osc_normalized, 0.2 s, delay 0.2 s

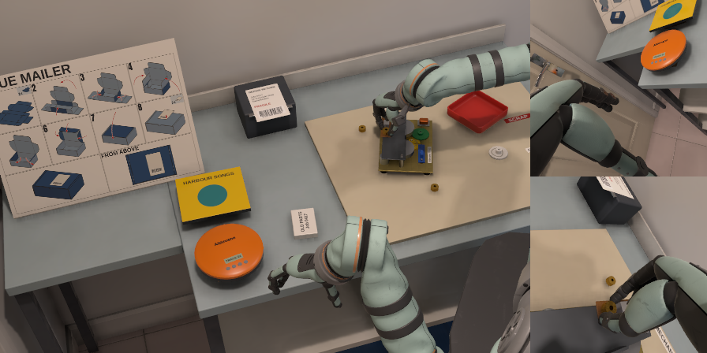R 426 -440 69, 0 0 -100, 87 -49 0, 6, tips 13 26 105, 13 53 106, 5 36 62. L 391 102 194, 0 0 -100, -100 0 0, 81, tips 13 10 103, 18 -89 104, 3 -89 105. Base. Camera 83 775 1222, 33 -62 -71, -92 -39 -8

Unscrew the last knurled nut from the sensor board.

[0.000, 0.002, -0.003, 0.001, 0.001, 0.042, 1.00, 0.007, 0.026, -0.011, 0.001, -0.008, -0.010, 0.000, -0.001, -0.007, 0.000, 0.000, 0.000, 0.000, 0.000, 0.000, -1.00, 0.000, 0.000, 0.000, 0.000, 0.000, 0.000, 0.000, 0.000, 0.000, 0.000, 0.000, 0.000]
